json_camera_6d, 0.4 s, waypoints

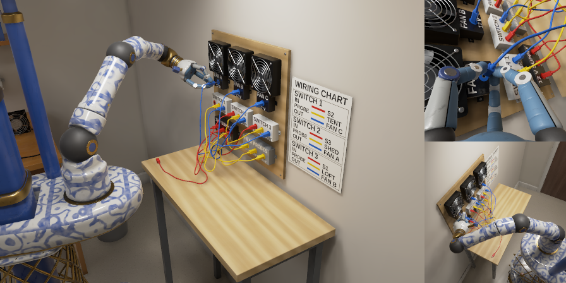R -14 -230 1533, 80 56 -23, -20 61 77, 5, tips 0 -21 145, 3 2 145, -7 2 148. Base. Camera 771, -4 -90 -44
{"arm": {"position": [-0.014, -0.230, 1.533], "rotation": [-0.570, 0.563, -0.599, -0.203, 0.609, 0.766], "gripper": 0.005, "thumb": [0.000, -0.021, 0.145], "index": [0.003, 0.002, 0.145], "middle": [-0.007, 0.002, 0.148]}, "base": [0.000, 0.000, 0.000]}

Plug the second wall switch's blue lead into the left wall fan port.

{"arm": {"position": [-0.007, -0.232, 1.537], "rotation": [-0.569, 0.564, -0.599, -0.203, 0.610, 0.766], "gripper": 0.023, "thumb": [0.000, 0.000, 0.135], "index": [-0.024, -0.013, 0.122], "middle": [0.026, -0.015, 0.120]}, "base": [0.000, 0.000, 0.000]}
